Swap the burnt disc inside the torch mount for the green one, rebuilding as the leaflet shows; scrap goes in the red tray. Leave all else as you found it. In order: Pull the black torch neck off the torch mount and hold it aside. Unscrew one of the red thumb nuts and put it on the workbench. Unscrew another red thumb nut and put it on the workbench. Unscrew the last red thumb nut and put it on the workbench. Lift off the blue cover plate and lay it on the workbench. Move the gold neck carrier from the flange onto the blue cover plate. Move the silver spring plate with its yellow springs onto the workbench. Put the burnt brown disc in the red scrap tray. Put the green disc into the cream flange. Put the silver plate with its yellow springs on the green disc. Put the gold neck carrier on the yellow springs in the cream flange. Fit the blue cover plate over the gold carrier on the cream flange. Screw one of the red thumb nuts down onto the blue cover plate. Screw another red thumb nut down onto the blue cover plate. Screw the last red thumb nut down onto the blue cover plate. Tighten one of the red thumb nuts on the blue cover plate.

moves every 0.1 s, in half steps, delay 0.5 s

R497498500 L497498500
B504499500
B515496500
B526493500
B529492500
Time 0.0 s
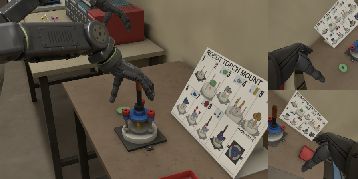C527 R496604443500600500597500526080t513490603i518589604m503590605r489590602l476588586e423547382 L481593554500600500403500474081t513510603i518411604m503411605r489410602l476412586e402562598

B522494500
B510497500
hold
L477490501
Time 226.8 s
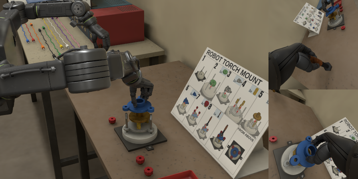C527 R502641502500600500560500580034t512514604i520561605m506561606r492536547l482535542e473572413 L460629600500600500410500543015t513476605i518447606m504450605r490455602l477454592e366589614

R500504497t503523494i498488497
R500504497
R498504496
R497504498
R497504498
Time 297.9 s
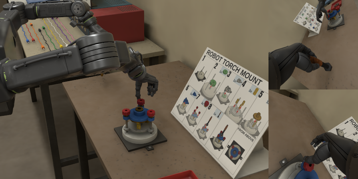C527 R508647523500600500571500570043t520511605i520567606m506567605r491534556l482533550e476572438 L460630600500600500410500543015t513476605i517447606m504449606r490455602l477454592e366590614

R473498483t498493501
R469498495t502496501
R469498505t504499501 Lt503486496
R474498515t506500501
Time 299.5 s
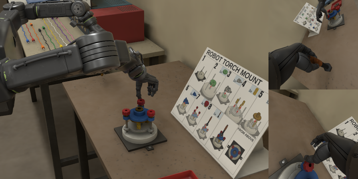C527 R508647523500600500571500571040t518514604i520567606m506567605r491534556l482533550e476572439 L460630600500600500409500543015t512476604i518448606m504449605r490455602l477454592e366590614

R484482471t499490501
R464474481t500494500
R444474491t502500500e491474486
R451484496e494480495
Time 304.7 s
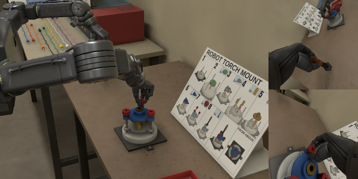C527 R503648513500600500559500581018t510527603i520559606m504556605r492535547l482535543e476572426 L460630600500600500410500543015t514476605i517447606m504450605r490455602l477454592e366590614

R492498501498548499500t508527488m498483492
R492498501498548499500
R492498501500548500500e496498549
R493498502499546502500e491486556
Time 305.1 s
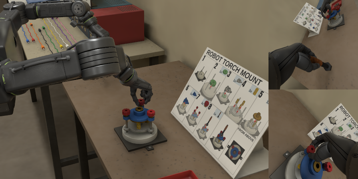C527 R503648513500600501587500550018t511526604i520558605m506556605r491536547l482535543e476572432 L460630600500600500410500543015t514476605i517447606m504450605r490455602l477454592e366590614

R493498502499546502500
R493498502500548500500e490492555
R495498504500548500500e486486557
R495498504500548500500e478474563
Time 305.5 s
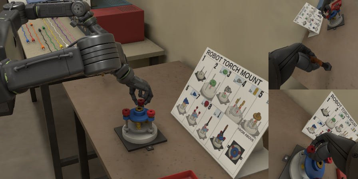C527 R503648514501600500598499518018t511526604i520558605m504556605r491536547l482535543e476572439 L460629599500600500410500543015t513476605i517447606m504450605r490455602l477454592e366590614

R496498505499548502500e477478565 Lt500485496i500513496
R496498505500548500500
R496498505500548500500
R496498505500544500500e489510542
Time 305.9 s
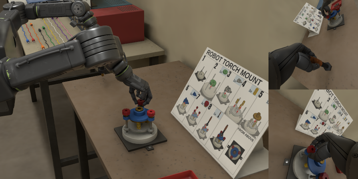C527 R503648514500600500600500493018t511526604i519558605m503555605r491536547l482535543e475570447 L460629599500600500410500543015t513476605i517447606m504450605r490455602l477454592e366590614

R496498505500532500500t510528488
hold
hold
hold
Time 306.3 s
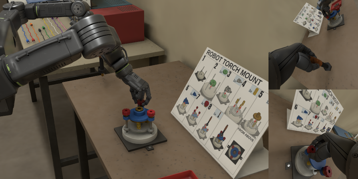C527 R503648514500600500592500461018t510526604i519558605m503555605r491536547l482535543e472567457 L460629599500600500410500543015t512476605i517447606m504449605r490455602l477454592e366590614

R503496500t509521492i498485495m501487495
R506494495t503508498i499495499m501496499
R506492495t500500499i500501500m500501500
R505490496t500500499i500502500
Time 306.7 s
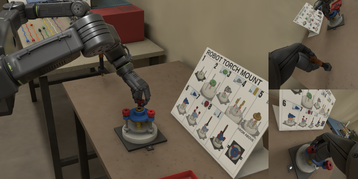C527 R503648514501600500582500443018t510526604i519558605m503556605r491536547l482535543e470568462 L460629599500600500410500543015t512476605i517448606m504449605r490455602l477454592e366590614

R504488498t501500500i500503500m499502500e494490505
R502488497t501500500i500503500m500502500e491484508 Lt503485495
R500490497t502496500i500506500m500506500r500499501l500499501
Rt504494500i500506500m501506500r500499504
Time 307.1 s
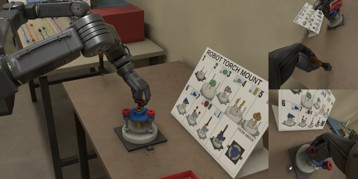C527 R503647514500600500582500443020t509524604i519557605m504556605r491536547l482535543e471568462 L460629600500600500410500543015t512476605i517448606m504449605r490455602l477454592e366590614

Rt505494500i501503500m502505500r500499503l500499502
Rt503497500i501500500r500499506l501499505
hold
R498496496i500499500
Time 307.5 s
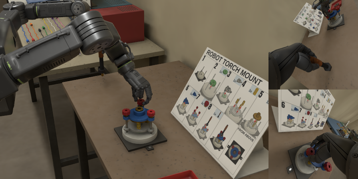C527 R504646514500600500582500442028t508519604i519561605m503558605r491536547l482535543e470566462 L460629600500600500410500543015t512476605i517447606m504449605r490455602l477454592e366590614

R496480495r500500502
R496464495500498500500l500500501e491476496
R491458488500486500500t500501500e489462485
R487462483500470500500e491458468
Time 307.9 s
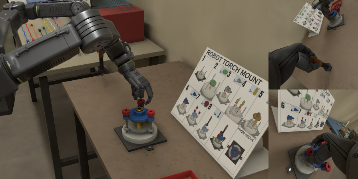C527 R504646514500600500582500442038t513514604i520565605m505564605r491534553l482533547e470565462 L460630600500600500410500543015t513476605i517447606m504449605r490455602l477454592e366590614

R489474482500446500500e498464449
R489486485499428502500
R491494486499418502500e520502418
R489496487500416500500e527518403
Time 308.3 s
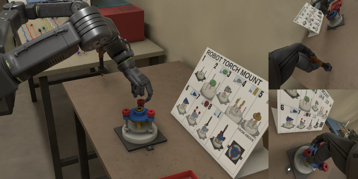C527 R504642514501600500582500443038t513514604i520564605m505564605r491534555l482533549e469563462 L460630600500600500410500543015t513476604i517447606m504449605r490455602l477454592e366590614

R489498485502414501500e521518404
R489498482502414501500
R484498481502414501500
R484498481502414501500e499508420
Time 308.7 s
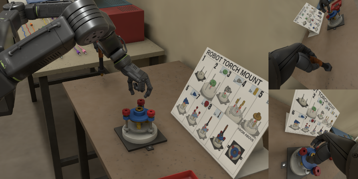C527 R502638512500600500597500474037t513515604i520564605m505564605r491534556l482533550e468556454 L460629600500600500410500543015t513476604i517447606m504449605r490455602l477454592e366590614

R484500481502414501500e501520421
R487500481500414500500e502530427
R488502479500414500500e502540430
R488502479502414501500e502544440
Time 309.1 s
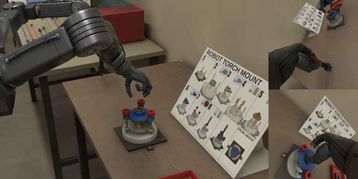C527 R500638510500600500598500520037t513515604i520564605m505564605r491534556l482533550e471558437 L460629599500600500410500543015t513476604i517447606m504449605r490455602l477454592e366590614

R487500481502412501500e503548448
R487498481502412501500
R489498482502414501500
R487500481503414502500
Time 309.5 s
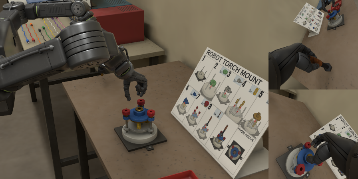C527 R497638506500600499569501572037t513515604i520564605m505564605r491534556l482533550e471561423 L460629600500600500410500543015t513476604i517447606m504449605r490455602l477454592e366590614

R486502482503412502500
R486502482502412504500e515562513
R488502486500412503500e516546532
R488502489499414502500e517532545
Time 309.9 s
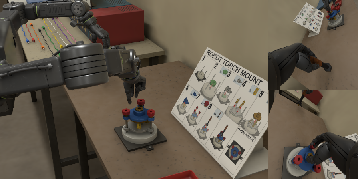C527 R495638503501600499522501597037t513515604i520564605m505564605r491534556l482533550e472569413 L460629600500600500410500543015t513476604i517447606m504449605r490455602l477454592e366590614

R490502490500416500500e517516555
R490504490500422500500e514512552
R489516487499444502500e508512536
R487530483499468502500e506520519
